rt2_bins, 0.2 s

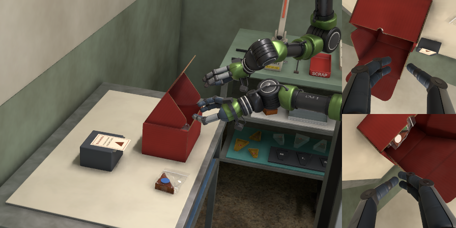R 414 -116 1066, 89 -2 -46, 34 71 62, 0, tips 0 -9 146, 12 6 147, -12 7 147. L 441 93 1051, 81 -46 -36, 39 88 -26, 33, tips 0 25 145, 12 -25 147, -12 -24 147. Base. Camera 505 1720 1849, 2 -89 -45, -100 -5 6

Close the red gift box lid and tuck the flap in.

0 144 116 140 181 140 85 255 128 128 127 128 128 127 128 128 128 128 121 145 98 137 144 188 128 128 128 128 128 128 128 128 128 128 128 128
